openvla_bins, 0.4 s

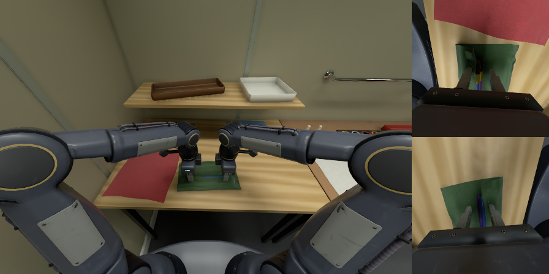R 81 155 587, 0 74 67, 0 67 -74, 40. L -63 156 585, 0 74 67, 0 -67 74, 40. Base. Head 0 42. Camera 550, 0 -74 -67

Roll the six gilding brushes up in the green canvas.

128 123 133 128 128 128 93 128 123 134 128 128 128 94 128 128 128 128 128
